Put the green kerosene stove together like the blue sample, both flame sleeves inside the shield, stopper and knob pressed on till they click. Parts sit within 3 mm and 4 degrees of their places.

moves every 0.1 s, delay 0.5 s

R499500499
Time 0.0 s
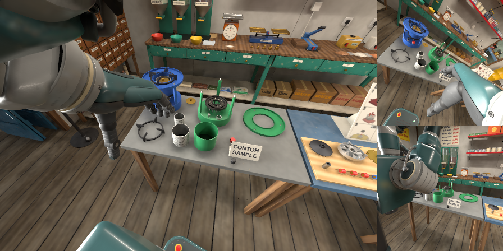C547 R477549295500600500543500590096t515488623i521606624m504606625r487607622l472604602e546482260 E526548

hold
R500501498498500501500
R501503496496501503500
R501506494493502506500e512504504
R502508491490502509500e516506505
R502508489486503511500e521508507
R502508486483504514500e525512510
R501509484481505516500e529515511
R501508482478506519500e533519511
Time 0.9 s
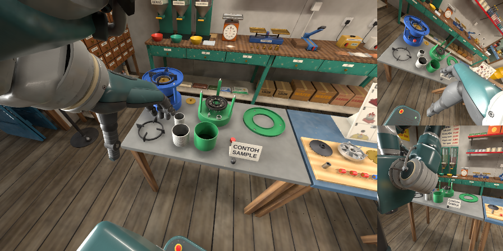C547 R477550294497600496544505590096t515488623i521606624m504606625r487607622l472604602e548483261 E526548

R500505481475508521500e537523511
R499501480473510524500e540528511
R498496480471512526500e542533510
R498490483468514527500e544537508
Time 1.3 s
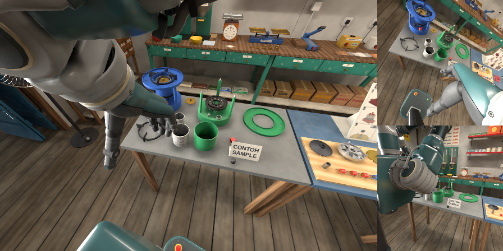C547 R477554289479595476545531584096t515488623i521606624m504606625r487607622l472604602e555486264 E526548

R499485488466516529500e545543506
R501480495464518530500e546548502
R505477503461521531500e546552497
R510475514458524531500e544556492
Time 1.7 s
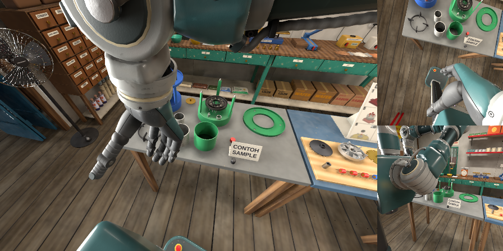C547 R476554280448570450537571560096t515488623i521606624m504606625r487607622l472604602e570495268 E526548

R517477525456526530500e543559486
R525483537454528529500e539560480
R533494546451529527500e537562473
R542508553449531525500e532560466
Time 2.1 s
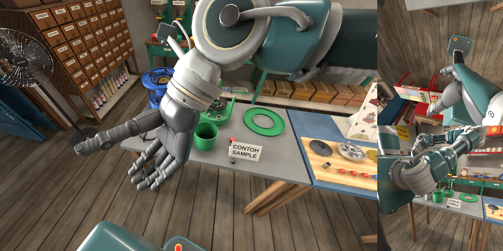C547 R475545276417514445510599511096t515488623i521606624m504606625r487607622l472604602e588511270 E526548

R550526556446531523500e529558459
R556546553444531521500e524556452
R559567545442530519500e519551447
R559586531440528517500e515540443
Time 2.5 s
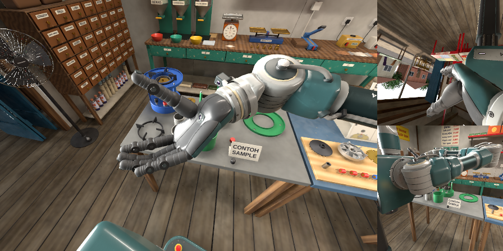C547 R484535290411455491463581455096t515488623i521606624m504606625r487607622l472604602e605534265 E526548

R556601513438525516500e511533440
R551610492437523515500e507525438
R546613471438521513500e503517437
R544606454443520508500e501504437
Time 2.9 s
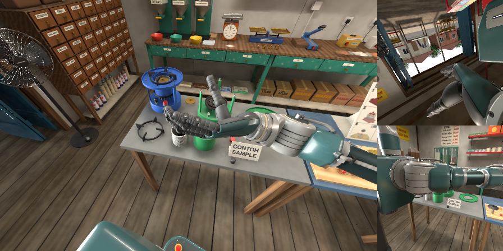C547 R506548315440453565421519441096t515488623i521606624m504606625r487607622l472604602e617558249 E526548

R549591446450519501500
R555569445460515494500
R560548449469512489500e495469449
R560532451476508487500
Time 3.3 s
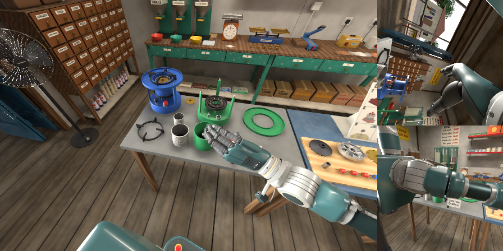C547 R530593320474520594409462483096t515488623i521606624m504606625r487607622l472604602e621572226 E526548

R553522449478505489500
R546513448480504492500
R538507449482503494500
R530502451484502496500
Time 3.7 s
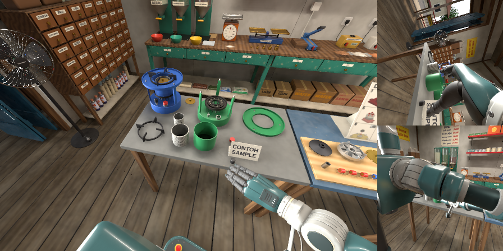C547 R550627300493571570411464527096t515488623i521606624m504606625r487607622l472604602e621570202 E526548

R523498454486502499500
R518495457489501501500
R513493462491501502500
R509491467492501502500
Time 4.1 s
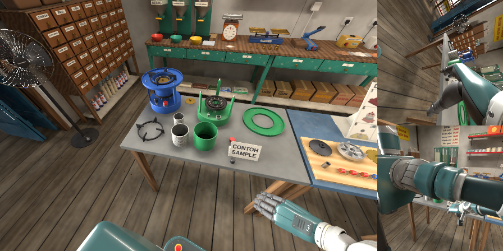C547 R576639275511591540411491544096t515488623i521606624m504606625r487607622l472604602e618558183 E526548

R506491471493500502500
R504491476495500503500
R502492481497500503500
R501493485497500502500
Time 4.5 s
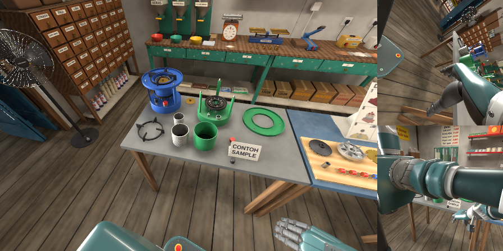C547 R586638255512597523412500547096t515488623i521606624m504606625r487607622l472604602e611548170 E526548

R500495489498500502500
R499497494
hold
hold
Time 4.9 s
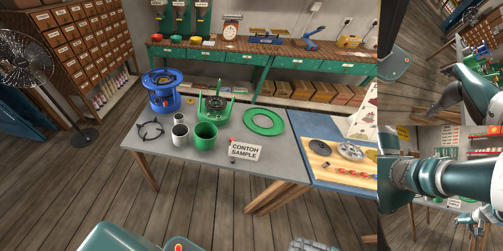C547 R588635245509598515412501547096t515488623i521606624m504606625r487607622l472604602e604541162 E526548

hold
hold
hold
R498499500
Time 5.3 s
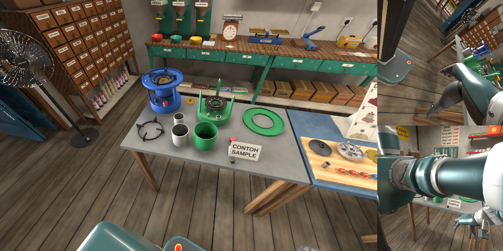C547 R589633239506599513412500548096t515488623i521606624m504606625r487607622l472604602e601539159 E526548

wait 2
R499500501
hold
Ri501500500r500489501l500498501
Ri502500500m501500500r500458494l502476507
Rm502500500r502436467l506446496
Ri502500500m502500500r503447447l507438468
Rr502475453l504461454
Rr501496475l502487464
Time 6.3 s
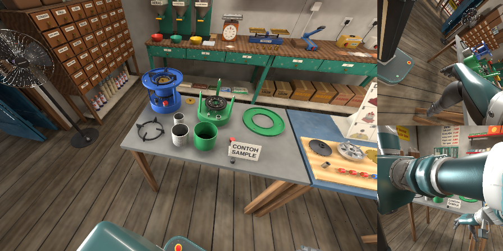C547 R588633239506599513412500548096t515488623i521606624m504606625r487607622l472604602e601539159 E526548

hold
Rr500500497
Rl501500498 B503501504
B511505515
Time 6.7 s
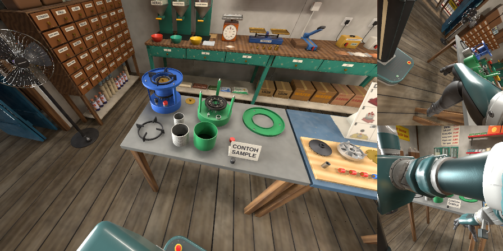C547 R588633239506599513412500548096t515488623i523605624m506606625r490540582l478542588e601539159 E526548

Rl500500498 B523511531
Rl500500498 B535518546
R499501506499500500500 B545523559
B552527568
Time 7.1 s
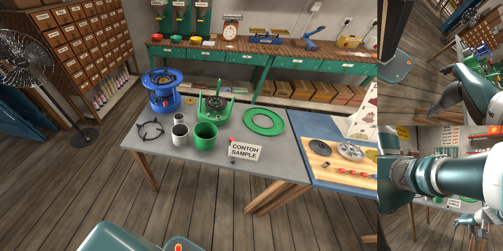C547 R588633239506599513412500548096t515488623i524605624m506606625r490540567l479539563e601539159 E526548

Rl500500499 B555529574
R499499499 B556530575
B555529574
B551527569
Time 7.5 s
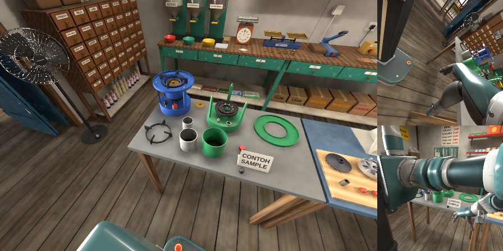C546 R588633241506599513412499548096t515488623i524605624m506606625r490540566l479539561e600539156 E526548

B545524561
B537519550
B527513536
B515507521
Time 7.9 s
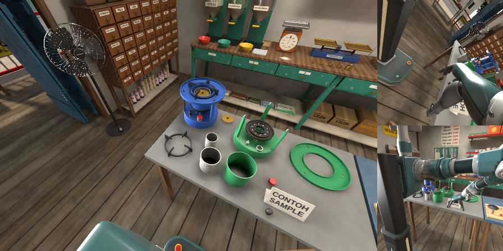C547 R588633239506599512412500548096t515488623i524605624m506606625r490540566l478539560e600539159 E526548

hold
hold
hold
hold
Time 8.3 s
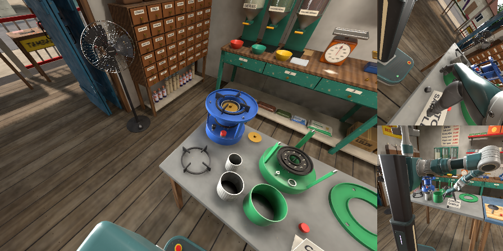C547 R588633239506599512412500548096t515488623i524605624m506606625r490540566l478539560e600539154 E526548

hold
hold
hold
hold
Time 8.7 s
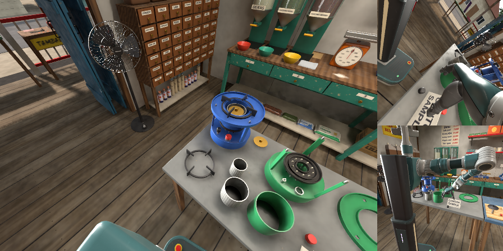C547 R588633239506599512412500548096t515488623i524605624m506606625r490540566l478539560e601539159 E526548

E499500
E485500
E457500
E421501
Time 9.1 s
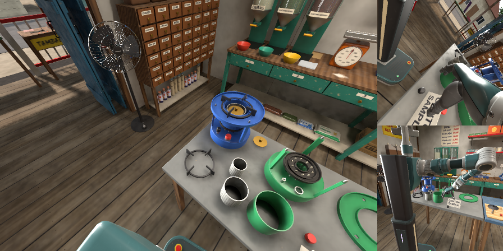C547 R588633239506599512412500548096t515488623i524605624m506606625r490540566l478539560e601539159 E526548

E389501
E370501
E366501
E380501
E408501
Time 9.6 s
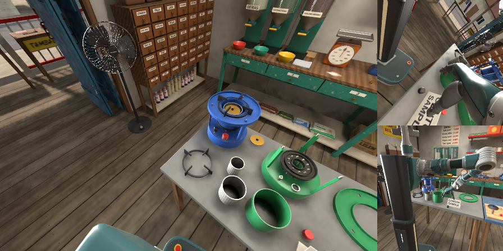C547 R588633244506599513410500543096t515488623i524605624m506606625r490540566l478539560e604539164 E523548

hold
hold
hold
hold
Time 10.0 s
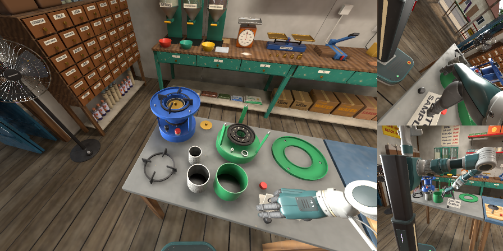C547 R575633277500599514400500503096t515488623i524605624m506606625r490540566l478539560e622539211 E500548

hold
hold
hold
R499502499t500504501i500493501m500496500
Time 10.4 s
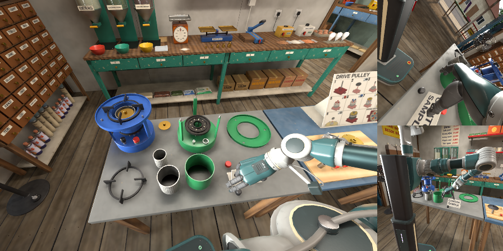C547 R552633301495599513406500466096t515488623i524605624m506606625r490540566l478539560e621539258 E478548

R499506499t500509501i500488501m500490500
R499510499t500511501i500486501m500488500
R499512499t500513500i500488500m500488500
R499513499t500512500i500489500m500488500
R499514499501500500500t500513500i500489500m500488500
R499515499t500514500i500489500m500488500
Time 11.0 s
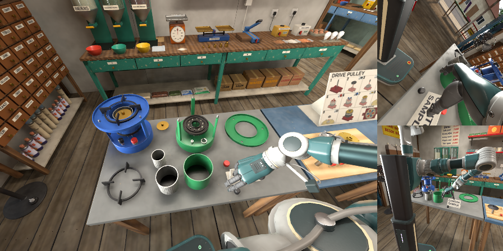C547 R552633302495599513406500465096t515488623i524604625m506606625r490540566l478539560e621539259 E477548

R499515498t500512500i500494500m500488500
R499514498t500504500i500495500m500495500
R500514499501500499500t500502500i500497500m500495500
R499515499t500498500i500499500m500499500
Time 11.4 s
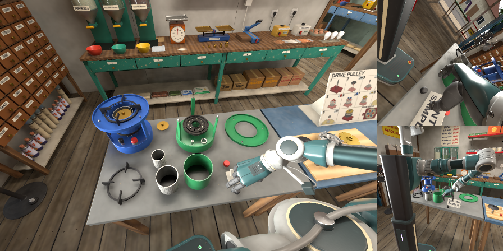C547 R552638301495599513406500465070t515503624i524587626m506591625r490540566l478539560e621540262 E477548

R499515499t500511499i499494499m500493499r500501499l501500499
R499515499t500501500i500499500m500499500r500501500l501500500
R499514499t500508499i500495499m500496499
R499513498t500497500i500502500m500502500
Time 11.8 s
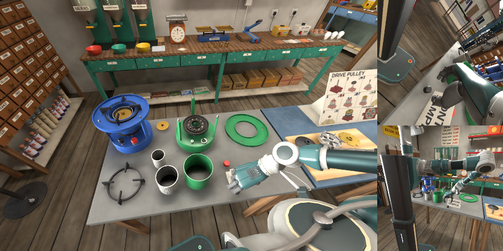C547 R552644301495599514406500465045t515517624i524577626m506577625r490540566l478539560e620542265 E477548

R499510499
R499507500
R499505500
hold
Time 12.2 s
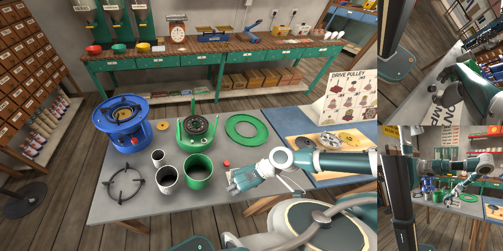C547 R552650301495599514407501465038t515520624i523573625m506573625r490540566l479539559e620545269 E477548

R499500499
hold
hold
hold
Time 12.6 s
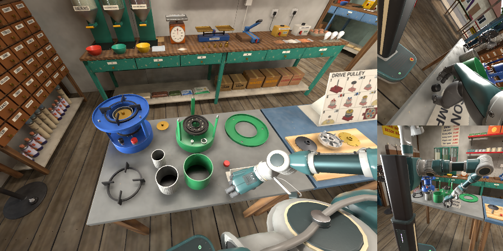C547 R552655301495599514407501464039t515520624i523574625m506574625r490541566l479539560e619547272 E477548

Rt500505500i500495500m500495500
Rt500511500i500490500m500490500
Rt500511500i500489500m500489500
Rt500510500i500489500m500489500
Rt500504500i500498500m500499500
Rt500505498i500498499m500498499r500500499l500500499
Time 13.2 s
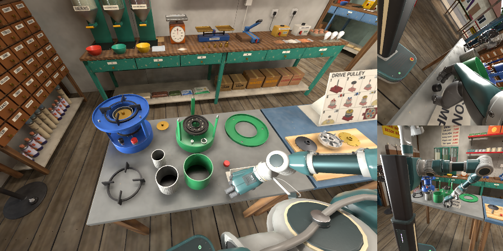C547 R552656301495599514407501465040t515519624i523574625m506574625r490541566l479539560e619548273 E477548

Rt502514495i499494497m500496497r500500497l500500498
Rt503522492i498488496m500490496l501500497
Rt503520493r500500497
Ri498486496m500492497r500500497l501501497
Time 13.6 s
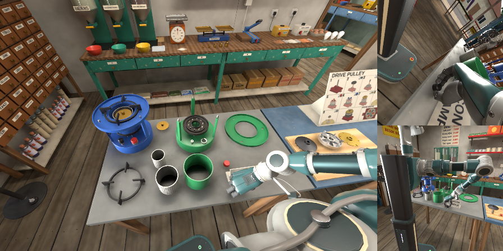C547 R552656301495599514407501465017t515530624i524563626m506562625r490541566l479539560e619548273 E477548

R499497499t502512497i499489497m500496499
R499492499t502512496r500500497l500500498
R499486499t502513496r500500497l500500498
R499482499l500500498
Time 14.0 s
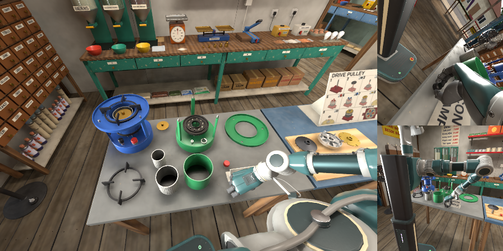C547 R552656301495599514407501465013t515533623i524564625m506560623r490540564l479539558e619548273 E477548

R499482499r500501497l500501498
R499486500
R499492500
Rr500501499l500501499
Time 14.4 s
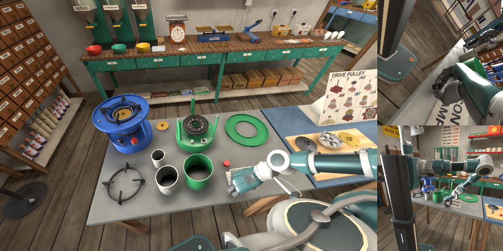C547 R552654301495599514406501465013t515533623i524563625m506559624r490540560l479540555e619547272 E477548

R498499499
hold
Rr499501499l500501499
R499500499
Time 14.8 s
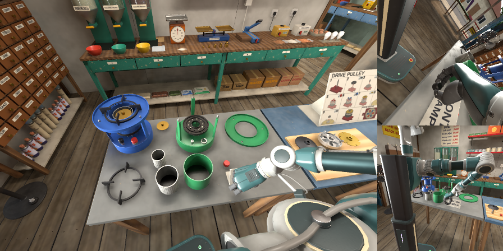C547 R552647301495599515407501465013t515533623i524563625m506559624r490541557l479540552e620544268 E477548

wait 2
R498490501
R495479504500501500500
R489468510500503500500
R482465517500505500500
R474466526499506500500
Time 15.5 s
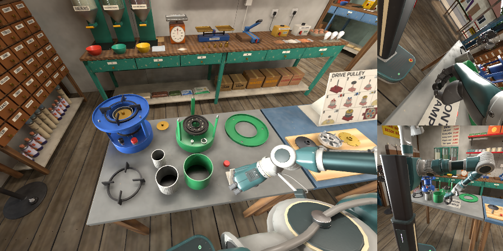C547 R552647301495599514407501465013t515533623i524563625m506559624r490542556l478542551e620543267 E477548

R468471534499508500500t503513496r500501500
R464476538499509500500
R463479539500509500500
R462480539500509500500
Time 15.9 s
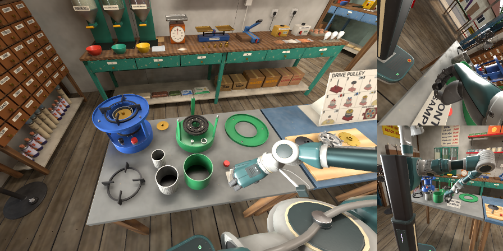C547 R551641302495599514406501466013t515533623i524563625m506559624r490542556l478542551e620541264 E477548

R462480539500510500500
R462480539500510500500
R463480538500510500500
R463480538500510500500t503515495i498489496m499496498
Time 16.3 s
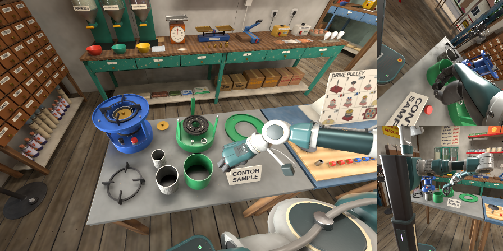C547 R538627316497599514403500476013t516533623i524563625m506559624r490543556l478542551e619545272 E477548

R463483537500509500500e474515538
R467500533500508500500
R473519527500507500500t503517494i497487496m500495498
R485533514t503520493i497486496m500494498
